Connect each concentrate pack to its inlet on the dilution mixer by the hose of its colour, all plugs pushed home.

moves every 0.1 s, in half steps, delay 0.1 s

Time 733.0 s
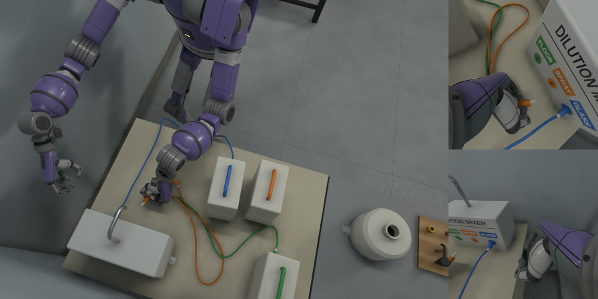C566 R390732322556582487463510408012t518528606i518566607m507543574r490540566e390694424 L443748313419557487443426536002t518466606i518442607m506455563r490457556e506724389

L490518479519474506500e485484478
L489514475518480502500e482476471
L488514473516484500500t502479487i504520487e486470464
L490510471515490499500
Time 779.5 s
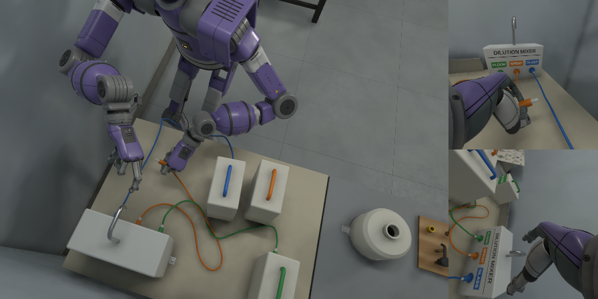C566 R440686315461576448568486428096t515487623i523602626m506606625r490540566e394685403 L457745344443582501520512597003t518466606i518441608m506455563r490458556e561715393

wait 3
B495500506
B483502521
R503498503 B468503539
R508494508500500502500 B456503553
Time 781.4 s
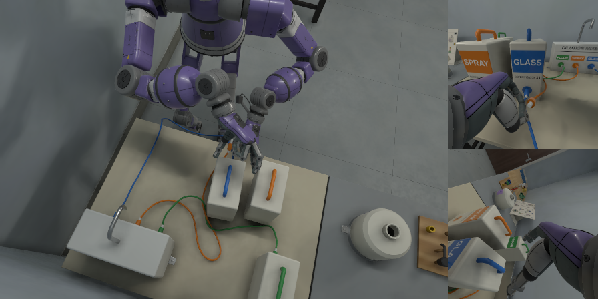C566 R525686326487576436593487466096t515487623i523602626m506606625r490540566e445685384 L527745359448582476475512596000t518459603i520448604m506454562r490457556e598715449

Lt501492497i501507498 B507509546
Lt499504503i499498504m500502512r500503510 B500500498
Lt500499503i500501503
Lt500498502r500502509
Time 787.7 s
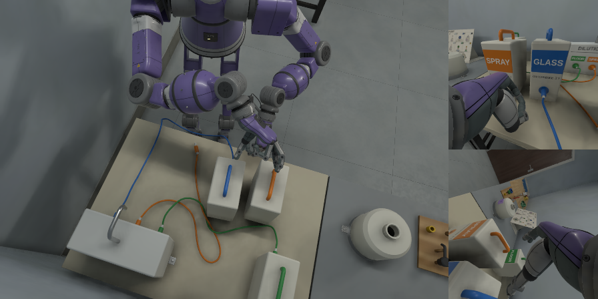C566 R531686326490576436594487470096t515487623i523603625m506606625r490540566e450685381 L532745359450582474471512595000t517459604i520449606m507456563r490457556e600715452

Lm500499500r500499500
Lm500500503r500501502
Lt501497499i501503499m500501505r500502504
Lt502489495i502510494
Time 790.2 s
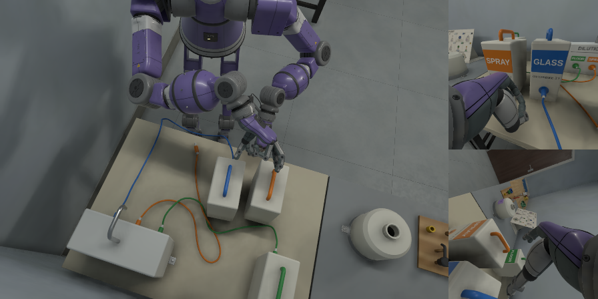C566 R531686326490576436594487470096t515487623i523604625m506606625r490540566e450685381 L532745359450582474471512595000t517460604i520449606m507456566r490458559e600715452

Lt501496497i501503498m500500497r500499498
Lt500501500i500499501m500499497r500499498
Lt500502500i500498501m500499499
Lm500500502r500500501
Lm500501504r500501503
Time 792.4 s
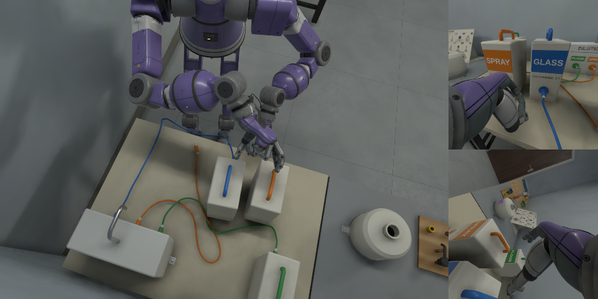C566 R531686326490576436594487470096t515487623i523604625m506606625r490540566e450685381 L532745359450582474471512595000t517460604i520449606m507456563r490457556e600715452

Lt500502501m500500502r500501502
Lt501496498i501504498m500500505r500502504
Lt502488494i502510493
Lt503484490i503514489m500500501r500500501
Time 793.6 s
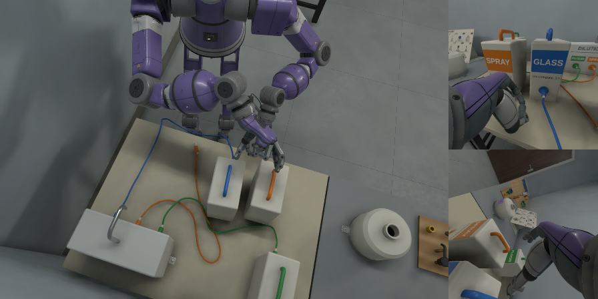C566 R531686326490576436594487470096t515487623i523604625m506606625r490540566e450685381 L532745359450582474471512595000t517462604i520448607m507456565r490458558e600715452

Lt503483490i503514489m500500501r500500501
Lt502488493i502511492m500500497r500499497
Lt502493496i502507496r500499497
Lt501498499i501502499m500500497
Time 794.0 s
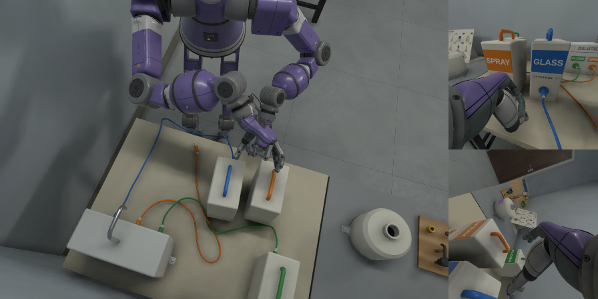C566 R531686326490576436594487470096t515487623i523604625m506606625r490540566e450685381 L532745359450582474471512595000t517459604i519449606m507456564r490458557e600715452

Lt500503501i500498501m500500497r500499498
Lm500499500r500499500
R498500500t500509502i500497501m500495501 Li500498501m500500502r500500501
R485500501t500514502i500491501m500490501 L494500501500504500500t500504501i499495501m500500505r500501504
R469498501t500516501i500489500m500487500 L487500501500510498500t500509501i498489501m500501506r500503507
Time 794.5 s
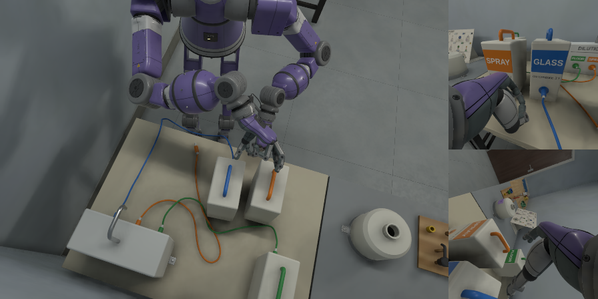C566 R531686326490576436594487470096t515491624i523603625m506604625r490540566e449685381 L532745360450582474471512595000t517462605i520447607m507456564r490457556e600715452

R446498502t500512500m501488500 L477500501501518496500t500511501i498486500m500500506r500502507
R426496501t500510500i501497498m501488500 L469498503501526496500i499490500m499500506r500502507
R405494501t500512500i501495499m500488500 L460498503501534494500m499500506r500500504
R393494502t500514500i500489500m500488500 L454498504501538494500
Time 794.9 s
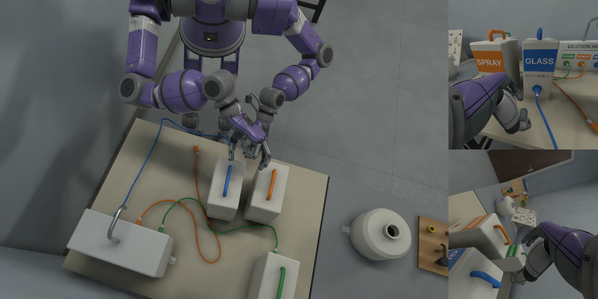C566 R519685326490576435594487470067t515508625i524592625m507588625r490540566e437687382 L527745360448584482486512598013t517473606i518433608m506456571r490460565e602712446

R388494503t500512500i500488500m500488500 L452500503501538494500m500500502
R391496502t500510500i500488500m500488500 L452500505501538494500t500499501
R403496502t500502500i500488500m500495500 L452498505504538493500i499501500
R420496502t500502500i500493500m500495500 L452498503504538493500
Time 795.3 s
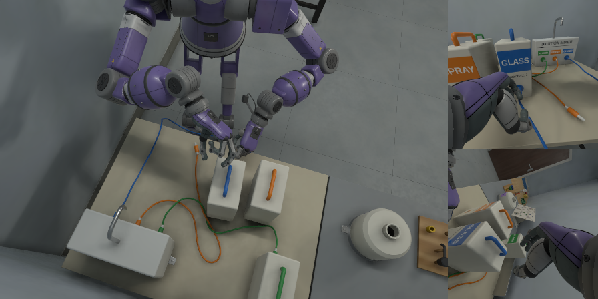C566 R496684327490576435594487470039t515522625i524578625m506573625r490540566e418689389 L517745362450586497514512598013t517473606i518433608m506456574r490460566e602709434

R442496501t500502500i500495500m500498500 L452498503501540494500i500501500
R461498499t500504499m500497499 L452498505501540494500
R482500500t501516496i499492498m500492497r500501498 L450498505501540494500
Rt500501500i500498500m500499500r500501500 L450500505503540495500
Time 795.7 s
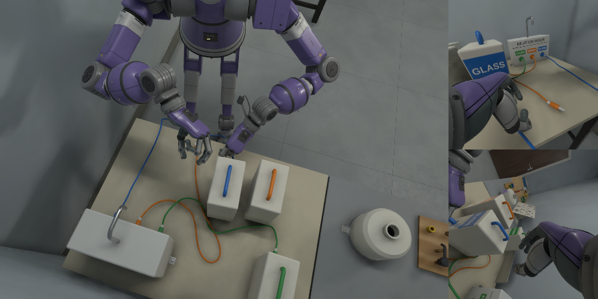C566 R485683327490576435594487470031t515525624i524571625m506570625r490540566e411689392 L507745364456589512542509591012t517472607i518434608m506456574r490460566e599708422

Rt500497501m500502501 L452500503503538495500
Rr500500501 L450498505501538494500
L448498504501538494500
Ri500501500 L450500505501538494500
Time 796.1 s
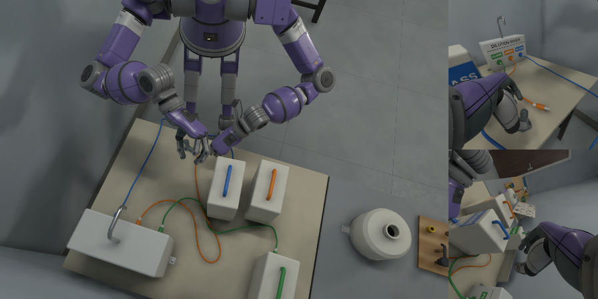C566 R485684327490576436594487470030t515525624i524569625m506570625r490541566e411689392 L496745365464590525565505576012t517472607i518434608m506456574r490460566e591708411

L452506505501538494500
L456512504501534494500
L466520505501526494500
L475522502501518496500
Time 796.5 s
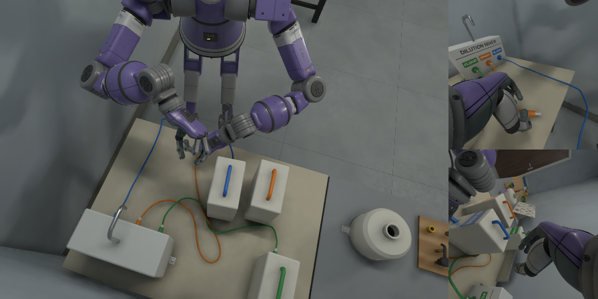C566 R485684327490576436594487470031t515524625i524570625m506570625r490541566e411689392 L487747366476591533583501556012t517472607i518434608m506456574r490460566e581709402

L485524501500510498500
L494522501
L498514502500502500500
L500506500
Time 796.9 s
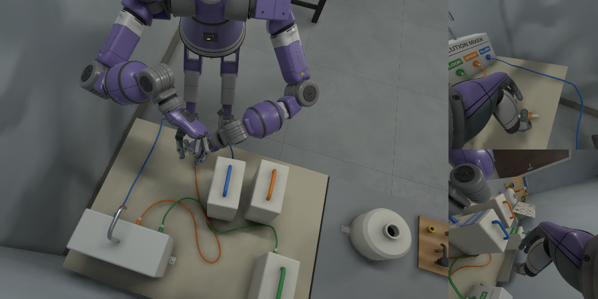C566 R485684327490576436594487470031t515524625i524570625m506570625r490541566e411689392 L485751367480591535586500551012t517472607i518434608m506456574r490460566e578710401

hold
hold
L500508500
L500518498
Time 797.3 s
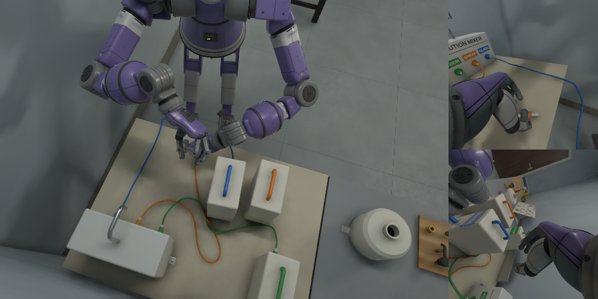C566 R485684327490576436594487470031t515524625i524570625m506570625r490541566e411689392 L485752367480591535587500550012t517472607i518434608m506456574r490460566e578710401

L500532498500498500500
L500540498
L500542500
L500536500
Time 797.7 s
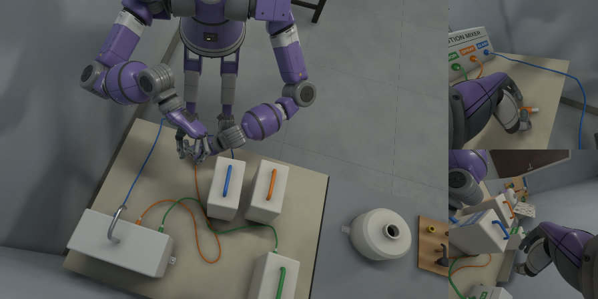C566 R485684327490576436594487470031t515524625i524570625m506570625r490541566e411689392 L485760366479591535586500551012t517472607i518434608m506456574r490460566e577712403

L500526502
L500514502
L500506500
hold
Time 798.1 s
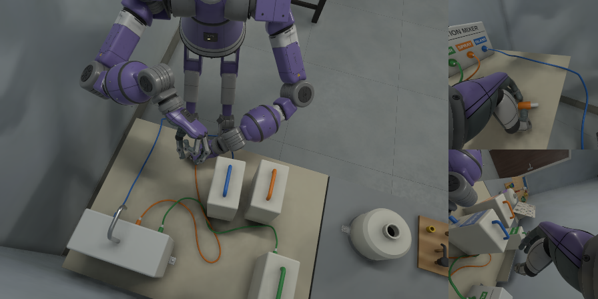C566 R485684327490576436594487470031t515524625i524570625m506570625r490541566e411689392 L485763367479591535586500551012t517472607i518434608m506456574r490460566e576714404

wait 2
Lt500496500i500505500
hold
Li500505500
Lt501497500i501505500
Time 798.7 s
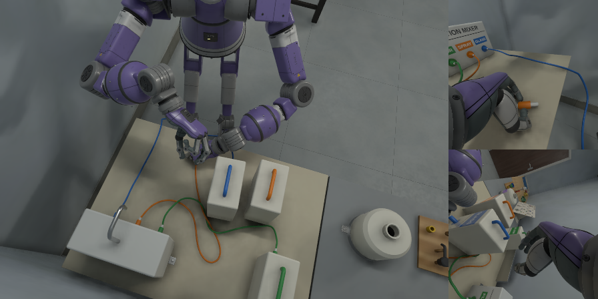C566 R485684327490576436594487470031t515524625i524570625m506570625r490541566e411689392 L485764367479591535586500551007t517469607i518437608m506456574r490460566e576714404

Li501505500
Lt500502499i500501499
Lt500494496i501508496m500500499r500500499
Lt501486493i502514492m500500497r500500497
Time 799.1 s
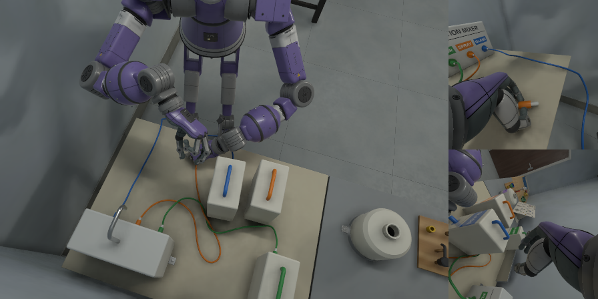C566 R485684327490576436594487470031t515524625i524570625m506570625r490541566e411689392 L485763367479591535586500551006t518469607i518440608m506456574r490460566e576714404

Lt502481490i504518489
Lm500500497r500500497
Lt502482490m500500497r500500497
Lm500500497
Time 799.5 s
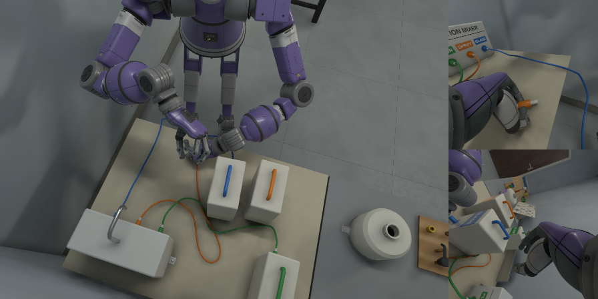C566 R485684327490576436594487470031t515524625i524570625m506570625r490541566e411689392 L485764367479591535586500551002t518467606i518442607m506456570r490460563e576714404

L500498502m500500497r500500497e505494497
L501492504m500500497r500499497
L500482510502498502500
L497474520503496503500m500500497r500499497
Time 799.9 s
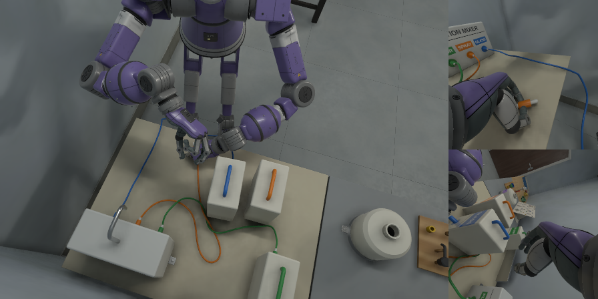C566 R485684327490576436594487470031t515524625i524570625m506570625r490541566e411689392 L485762367479591535586500551002t518467606i518442607m506456567r490459559e577713404

L495466532507494506500
L493460541509494506500
L493458548511494507500m500499498r500499499
L491458549511492507500
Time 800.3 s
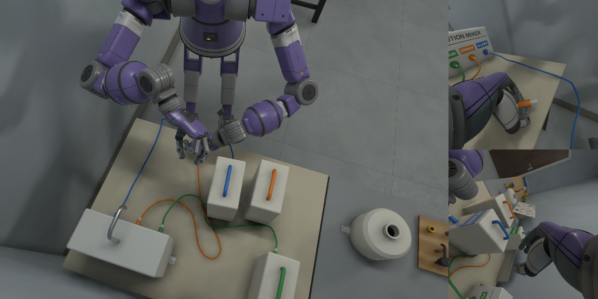C566 R485684327490576436594487470031t515524625i524570625m506570625r490541566e411689392 L483755374474589539584501554002t518466606i518442607m506456564r490458557e581713406

L493458550511492507500
L490458551510492509500
L493458550510492509500
L491458549508492508500
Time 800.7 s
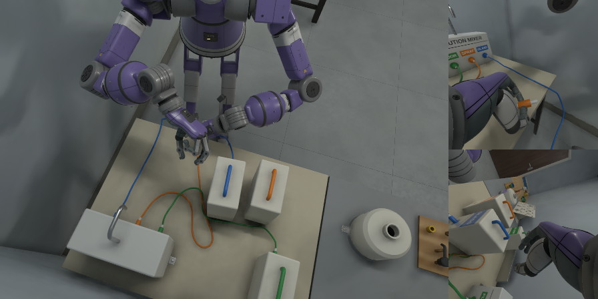C566 R485684327490576436594487470031t515524625i524570625m506570625r490541566e411689392 L482746384467584543580501559003t518466606i518442607m506455563r490457556e585713410

R500498500 L493460548509494506500
L493462548511494507500
L493468539509494506500
L496478528505496503500
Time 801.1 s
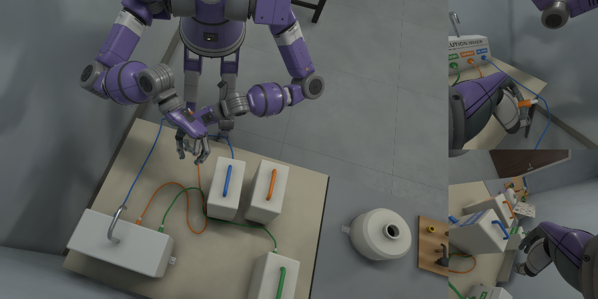C566 R485683327490576436594487470031t515524625i524570625m506570625r490541566e411688392 L480738394461579547577500563003t518466606i518442607m506455563r490457556e587714414

L496486516503498503500
hold
hold
hold
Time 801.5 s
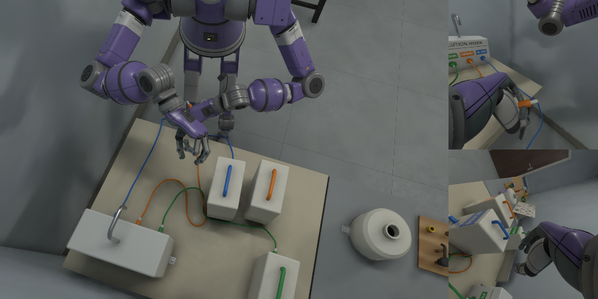C566 R485683327490576436594487470031t515524625i524570625m506570625r490541566e411688392 L479735397459578548576500565003t518466606i518442607m506455563r490457556e587714414

hold
hold
L500500502
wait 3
R510502500 L509502496502496500500
R525506500502500500500 L521502490506492499500
R545510500504498499500 L537502482510484500500
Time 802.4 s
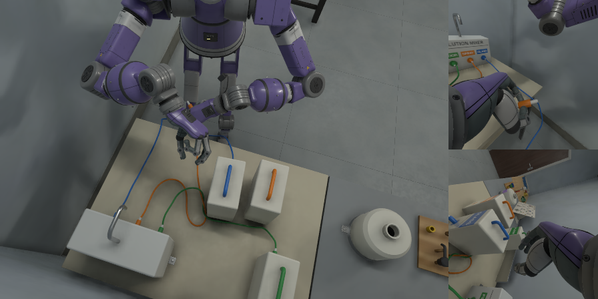C566 R487684327490576436594487470031t515524625i524570625m506570625r490541566e413689391 L481735396458577548575499566003t518467606i518442607m506455563r490457556e589713415

R564514500504498499500 L551504475514478501500
R580516498504498499500 L565506468518472500500
R595518499504498499500 L572506463520470501500
R602520501506496499500 L577506460522466501500
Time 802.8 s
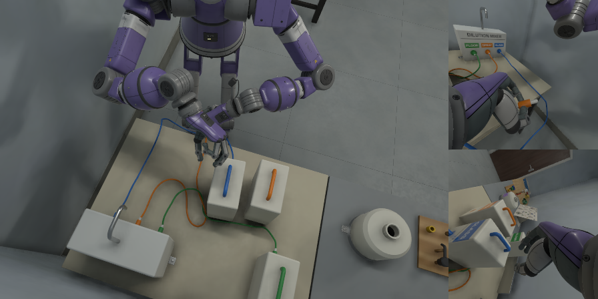C566 R503687327491578439595487471031t515524625i524570625m506570625r490541566e426689386 L493736390449571549561490579003t518466606i518442607m506455563r490457556e599708422

R602522501506496499500 L574504464522466501500
R601520499506496499500 L569504467522466501500e545456529
R601520499507498497500 L564504470520466503500
R600520501507498497500 L559500475520466503500
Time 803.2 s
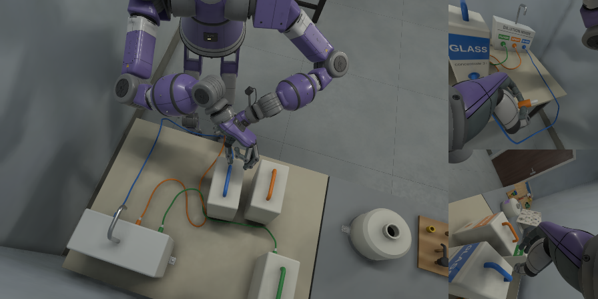C566 R524692327493582443595489472031t515524625i524570625m506570625r490541566e443689382 L507737383436562545540478589003t518467606i518442607m506455563r490457556e608699428

R598522500504496499500e577486493 L554498480520466503500
R590518500504496499500e560470491 L549498483518464504500
R572514500e542460489 L545498484518464504500
R551510501502498498500e528466492 L545498484518464504500
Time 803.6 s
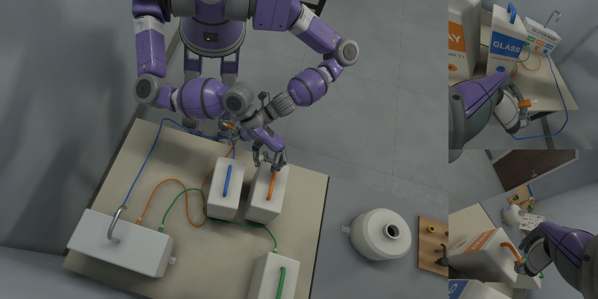C566 R543696327494584445596489473031t515524625i524570625m506570625r490541566e456683380 L517736378424555535518466592003t518467606i518442607m506455563r490457556e614692434

R531506499e517480496 L545498484518464504500
R517502498e509490498 L547496484518464504500
R506502499500500498500 L545496484518464502500
L545496484518464502500
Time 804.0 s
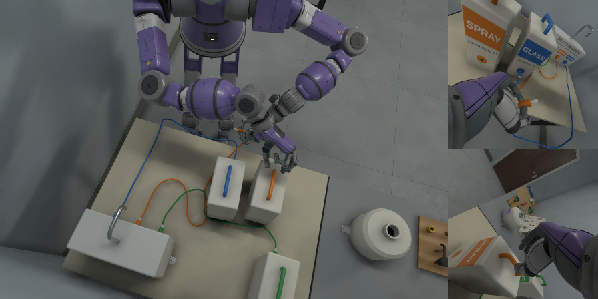C566 R547697327495584446596489474031t515524625i524570625m506570625r490541566e459680380 L527735374415549521495454589003t518466606i518442607m506455563r490457556e618684438

L544498486518464504500
L544498486518464504500
L542498485518466504500
L529498490512478501500
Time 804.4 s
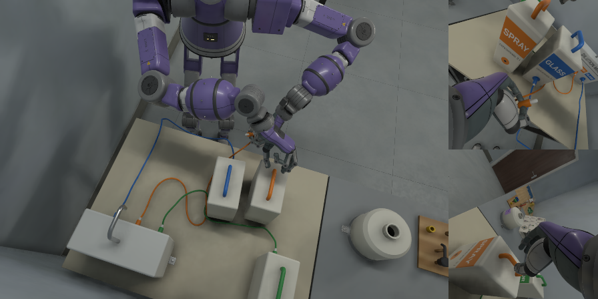C566 R547697327495584446596488474031t515524625i524570625m506570625r490541566e459680380 L535734370411545505475443578002t517466606i518442608m506455563r490457556e620676441

hold
hold
L500500500500500500500
hold
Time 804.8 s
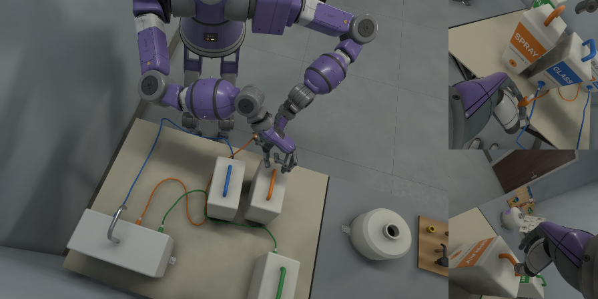C566 R547697327495584446596488474031t515524625i524570625m506570625r490541566e459680380 L537734370411545502472442576002t517466605i518442608m506455563r490457556e621675441

Lt503484492i504518488
hold
hold
hold
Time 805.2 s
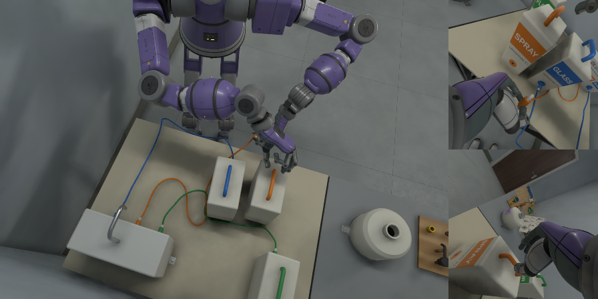C566 R547697327495584446596488474031t515524625i524570625m506570625r490541566e459680380 L537734370411545502473442576002t517466605i518442608m506455563r490457556e621675441

hold
hold
hold
hold
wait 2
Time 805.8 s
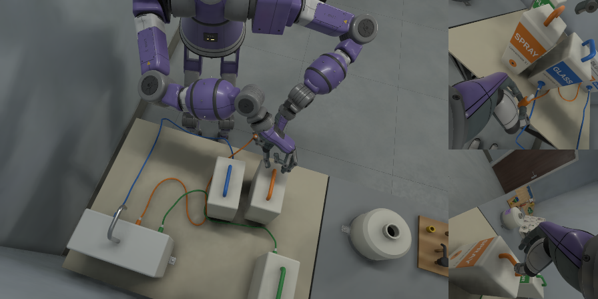C566 R547697327495584446596488474031t515524625i524570625m506570625r490541566e459680380 L537734370411545502473442576002t517466605i518442608m506455563r490457556e621675441

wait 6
Lt503485493i504518487
hold
hold
hold
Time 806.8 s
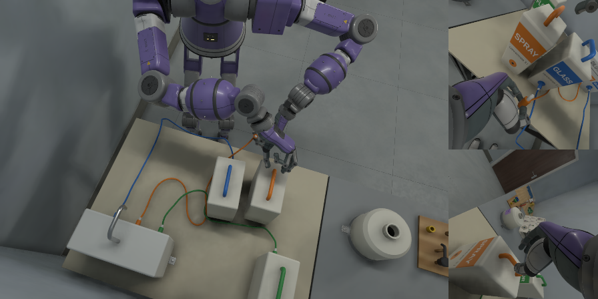C566 R547697327495584446596488474031t515524625i524570625m506570625r490541566e459680380 L537734370411545502473442576002t518466606i518442608m506455563r490457556e621675441

hold
hold
hold
hold
hold
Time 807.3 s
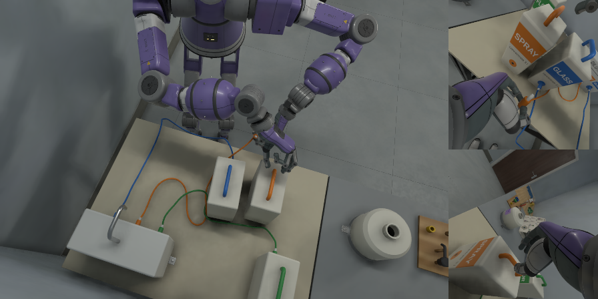C566 R547697327495584446596488474031t515524625i524570625m506570625r490541566e459680380 L537734370411545502473442576002t518466606i518442608m506455563r490457556e621675441

hold
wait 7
Li504519486
hold
hold
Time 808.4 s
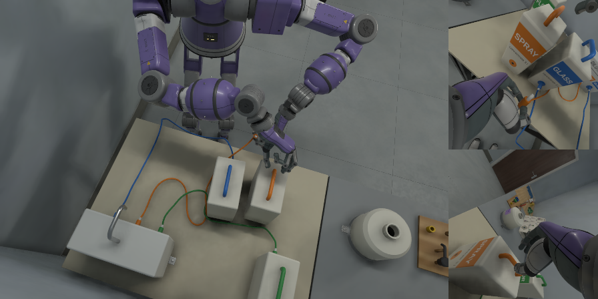C566 R547697327495584446596488474031t515524625i524570625m506570625r490541566e459680380 L537734370411545502473442576002t518466606i519442608m506455563r490457556e621675441

hold
hold
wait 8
Lt501485494
hold
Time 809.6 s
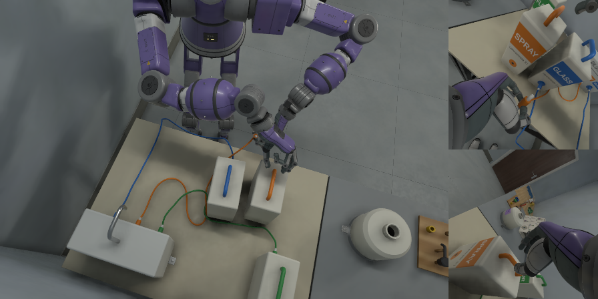C566 R547697327495584446596488474031t515524625i524570625m506570625r490541566e459680380 L537734370411545502473442576002t518466606i519442608m506455563r490457556e621675441

hold
hold
Lt503483492
hold
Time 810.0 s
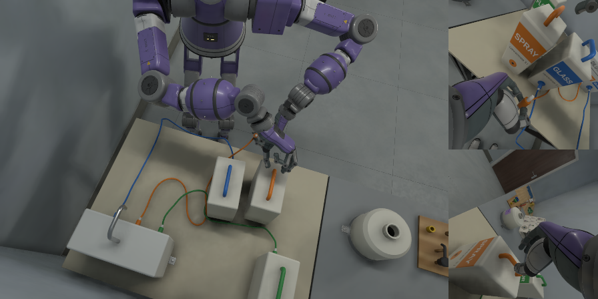C566 R547697327495584446596488474031t515524625i524570625m506570625r490541566e459680380 L537734370411545502473442576003t517467607i519443607m506455563r490457556e621675441

hold
hold
hold
hold
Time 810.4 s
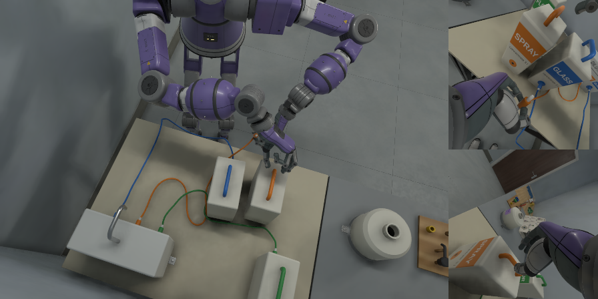C566 R547697327495584446596488474031t515524625i524570625m506570625r490541566e459680380 L537734370411545502473442576003t518467607i519443607m506455563r490457556e621675441

hold
hold
hold
hold
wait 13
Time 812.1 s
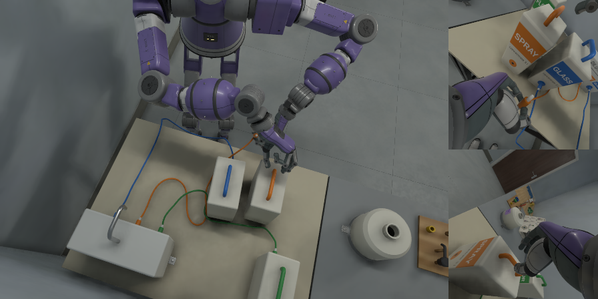C566 R547697327495584446596488474031t515524625i524570625m506570625r490541566e459680380 L537734370411545502473442576003t518467607i519443607m506455563r490457556e621675441

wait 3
L507500497500494498500
L515500495498488498500t502482491i503517488
L527500490497480495500
L535500483497472493500
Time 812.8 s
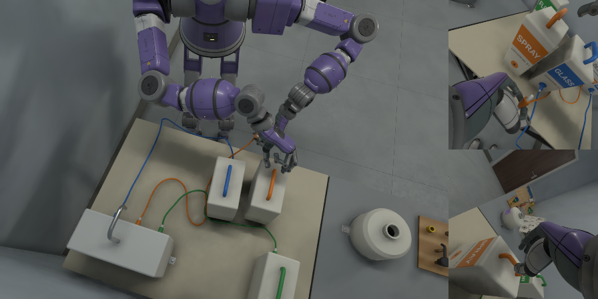C566 R547697327495584446596488474031t515524625i524570625m506570625r490541566e459680380 L539734369411546497467442575003t518467607i519443607m506455563r490457556e621672441

L539500480498466491500
L544498479496462491500
L546498480496462491500
L546498478496462491500
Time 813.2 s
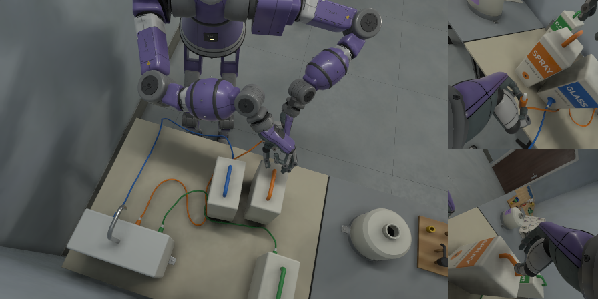C566 R547697327495584446596488474031t515524625i524570625m506570625r490541566e459680380 L547734364417551475447447566003t517467607i519443607m506455563r490457556e622669442

L549498476496462491500
L550500477496462491500
L557500476496462489500
L561502475497462487500
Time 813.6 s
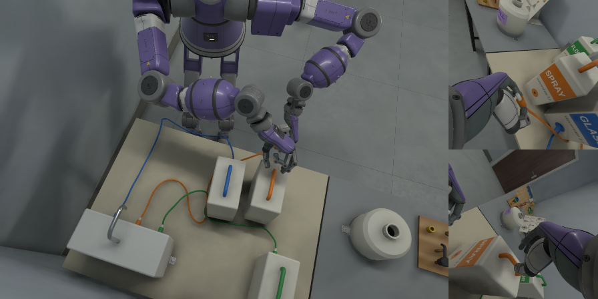C566 R547697327495584446596488474031t515524625i524570625m506570625r490541566e459680380 L557734358430554453428452551003t518467607i519443608m506455563r490457556e621672443

L564502474497464485500
L564504474500466484500
L552508479502470484500e485556503
L538516486504474482500e481568504
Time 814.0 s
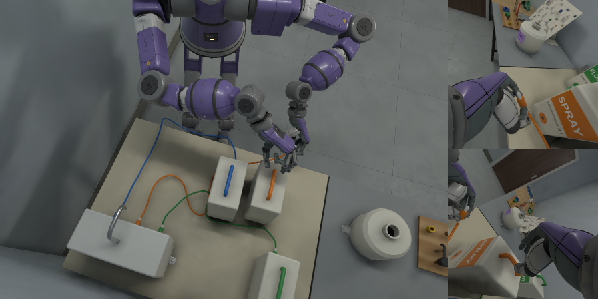C566 R547697327495584446596488474031t515524625i524570625m506570625r490541566e459680380 L570735352449560438414461533003t518467607i519443608m506455563r490457556e620681444

L515526495508482481500
L495534503513490480500
R500500500 L480538508517494481500
L471542512519498482500
